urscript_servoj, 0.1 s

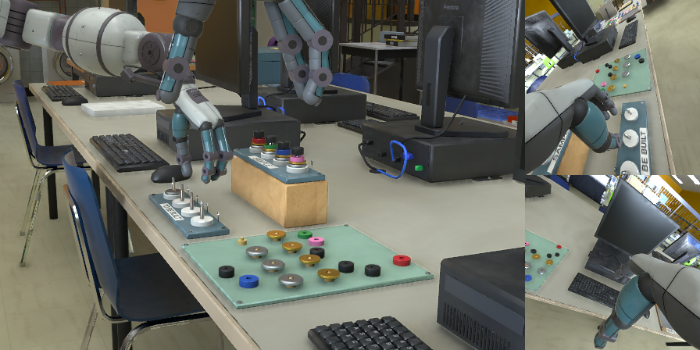R joints 83 90 -39 129 75 -72 41, 585 -420 342, 0 0 -100, 100 0 0, 119, tips 21 -14 152, 30 130 154, 6 130 155. L joints 84 72 -68 119 79 -48 -8, 618 265 98, 0 1 -100, -62 78 1, 42, tips 21 -27 153, 33 -89 155, 9 -89 155. Torso joints 405. Base. Camera 459 -1159 428, 19 95 -23, 98 -20 1
servoj([1.4438, 1.5685, -0.6833, 2.2482, 1.3078, -1.2637, 0.7193]) # right
rq_move(0) # right
set_thumb([0.021, -0.014, 0.152]) # right
set_index([0.030, 0.130, 0.154]) # right
set_middle([0.006, 0.130, 0.155]) # right
servoj([1.4601, 1.2561, -1.1833, 2.0754, 1.3842, -0.8397, -0.1356]) # left
rq_move(165) # left
set_thumb([0.021, -0.027, 0.153]) # left
set_index([0.033, -0.089, 0.155]) # left
set_middle([0.009, -0.089, 0.155]) # left
set_torso([0.405])
set_base([0.000, 0.000, 0.0000])

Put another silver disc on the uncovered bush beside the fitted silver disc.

servoj([1.4426, 1.5700, -0.6845, 2.2477, 1.3083, -1.2597, 0.7192]) # right
servoj([1.4861, 1.1487, -1.2011, 2.0772, 1.2616, -0.8826, 0.0036]) # left
rq_move(164) # left
set_thumb([0.022, -0.026, 0.153]) # left
set_middle([0.009, -0.089, 0.154]) # left
